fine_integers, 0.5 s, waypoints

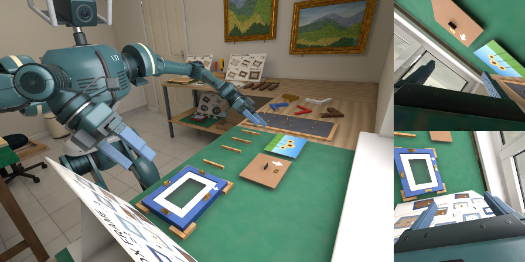R 518 -179 279, 48 37 -80, 87 -5 49, 110. L 552 369 156, 84 -16 -52, -9 90 -43, 110. Base. Camera 853 -366 496, -60 68 -42, 78 62 -9
51835,-17904,27934,19888,21009,9644,10988,55198,36855,15570,-3608,21117,-4248,11000,0,0,0

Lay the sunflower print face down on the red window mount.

52150,-18570,28305,22118,19592,10371,10987,53680,41030,13425,-9719,17550,-7709,11000,-1,-5,-2
